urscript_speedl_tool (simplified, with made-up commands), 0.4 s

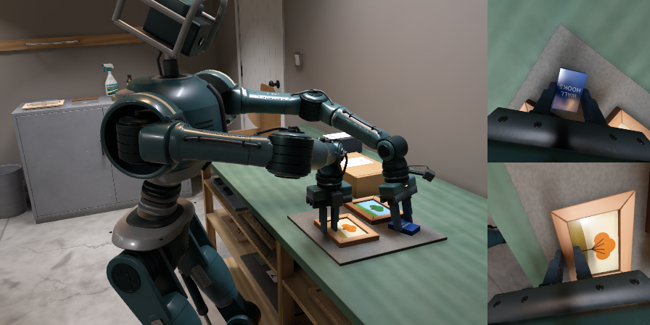R 202 529 1043, 0 100 0, 96 0 30, 19. L 405 534 1058, 14 98 -16, -75 0 -66, 44. Base. Camera 560, -2 30 95, 100 5 0

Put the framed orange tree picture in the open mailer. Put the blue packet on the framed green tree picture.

right: speedl(in_tool([-0.021, -0.005, -0.144, -0.01, 0.01, 0.39]), a=5)
right: rq_move(255)
left: speedl(in_tool([-0.018, -0.019, -0.114, -0.05, 0.00, 0.18]), a=5)
left: rq_move(158)
set_base([0.000, 0.000, 0.000])
